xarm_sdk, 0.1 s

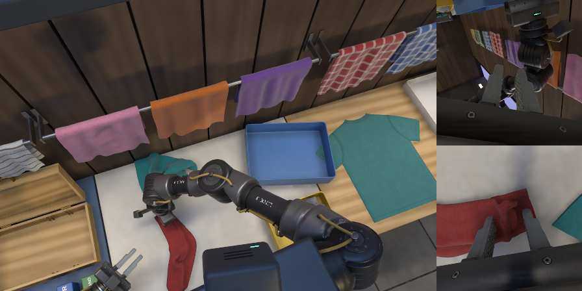R 436 95 23, -6 7 -100, 98 17 -5, 38. L 317 211 189, 42 -91 1, 83 39 39, 19. Camera 111 17 1284, 38 -17 -91, -39 -92 0
right.set_servo_cartesian([436.2, 95.3, 22.8, -177.0, -4.4, 99.8])
right.set_gripper_position(292)
left.set_servo_cartesian([316.5, 210.7, 189.4, 89.3, 67.3, 24.4])
left.set_gripper_position(143)

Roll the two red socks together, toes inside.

right.set_servo_cartesian([439.0, 96.3, 22.3, -176.3, -5.8, 99.7])
left.set_servo_cartesian([316.4, 210.7, 189.5, 89.2, 67.3, 24.3])
